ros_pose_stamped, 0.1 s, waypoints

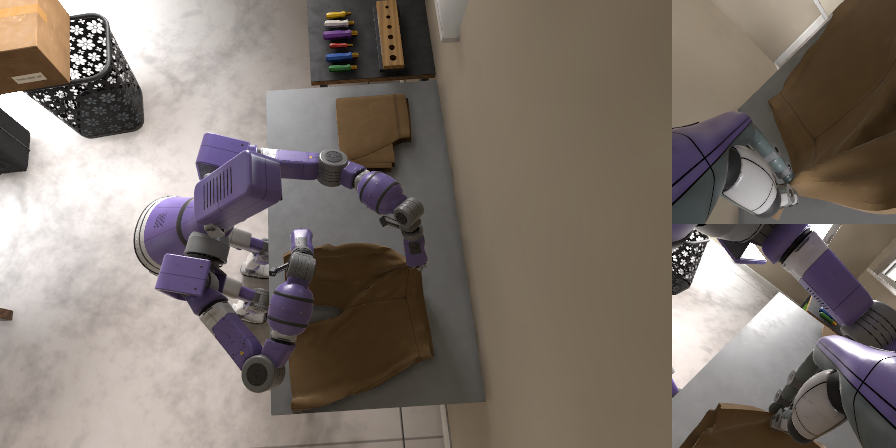R 330 -7 181, -1 5 -100, -23 97 5, 0, tips 14 39 124, 22 48 125, 3 48 124, -13 47 122. L 691 31 97, 16 6 -98, -31 95 1, 0, tips 15 -39 124, 21 -55 126, 1 -51 125, -12 -47 122. Base. Camera 542 -396 1627, -8 32 -95, 98 17 -2
right_pose: {position: {x: 0.3303, y: -0.0073, z: 0.1806}, orientation: {x: 0.117, y: -0.993, z: -0.025, w: 0.004}}
right_gripper: {position: 0.0000}
right_thumb: {thumb_x: 0.0141, thumb_y: 0.0388, thumb_z: 0.1239}
right_index: {index_x: 0.0216, index_y: 0.0485, index_z: 0.1250}
right_middle: {middle_x: 0.0029, middle_y: 0.0479, middle_z: 0.1244}
right_ring: {ring_x: -0.0130, ring_y: 0.0472, ring_z: 0.1216}
left_pose: {position: {x: 0.6913, y: 0.0306, z: 0.0968}, orientation: {x: -0.154, y: 0.984, z: 0.018, w: 0.085}}
left_gripper: {position: 0.0000}
left_thumb: {thumb_x: 0.0154, thumb_y: -0.0388, thumb_z: 0.1243}
left_index: {index_x: 0.0213, index_y: -0.0546, index_z: 0.1264}
left_middle: {middle_x: 0.0013, middle_y: -0.0510, middle_z: 0.1251}
left_ring: {ring_x: -0.0124, ring_y: -0.0471, ring_z: 0.1219}
base: {forward: 0.0000, left: 0.0000, turn_left: 0.000}

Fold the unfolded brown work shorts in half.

right_pose: {position: {x: 0.3309, y: -0.0084, z: 0.1805}, orientation: {x: 0.116, y: -0.993, z: -0.026, w: 0.004}}
right_thumb: {thumb_x: 0.0217, thumb_y: 0.0811, thumb_z: 0.0979}
right_index: {index_x: 0.0179, index_y: 0.0229, index_z: 0.1100}
right_middle: {middle_x: 0.0057, middle_y: 0.0363, middle_z: 0.1174}
left_pose: {position: {x: 0.6919, y: 0.0297, z: 0.0964}, orientation: {x: -0.154, y: 0.984, z: 0.017, w: 0.082}}
left_thumb: {thumb_x: 0.0214, thumb_y: -0.0816, thumb_z: 0.0979}
left_index: {index_x: 0.0184, index_y: -0.0254, index_z: 0.1112}
left_middle: {middle_x: 0.0052, middle_y: -0.0387, middle_z: 0.1184}
base: {forward: 0.0064, left: -0.0263, turn_left: 0.000}
